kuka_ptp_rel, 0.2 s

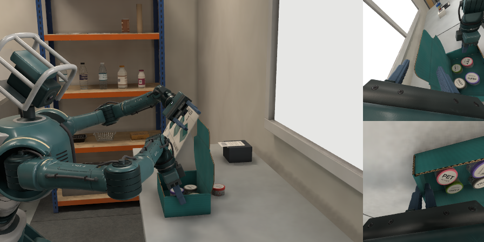R joints 93 34 -90 106 72 -84 73, 507 -104 859, 37 0 -93, 0 100 0, 9. L joints 90 49 -68 90 -61 47 -84, 576 105 1082, 42 -84 -34, -63 0 -78, 67. Torso joints 258. Base. Camera 315 -1360 1414, 15 96 -22, 99 -15 -1

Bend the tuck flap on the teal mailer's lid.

R: PTP_REL {A1 -0.04, A2 0.50, A3 0.05, A4 0.26, A5 0.00, A6 0.06, A7 -0.23}
R: GRIP(6.2)
L: PTP_REL {A1 0.15, A2 0.05, A3 -0.13, A4 0.21, A5 -0.33, A6 -0.19, A7 0.50}
